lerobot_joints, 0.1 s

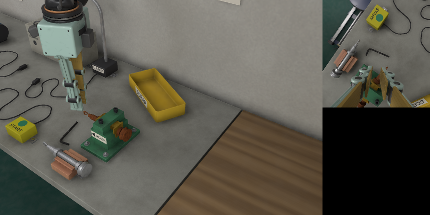R joints -44 40 112 0 29 16, 540 492 934, -1 -1 -100, -47 88 0, 22. Torso joints 164. Camera 1135 33 1482, -45 64 -62, 82 58 1
{"j1.pos": -44.0, "j2.pos": 39.6, "j3.pos": 112.0, "j4.pos": 0.0, "j5.pos": 29.0, "j6.pos": 16.3, "grip.pos": 12, "t1.pos": 164.5}

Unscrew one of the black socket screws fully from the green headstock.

{"j1.pos": -43.9, "j2.pos": 40.2, "j3.pos": 110.5, "j4.pos": -0.2, "j5.pos": 29.3, "j6.pos": 33.8, "grip.pos": 12, "t1.pos": 164.5}
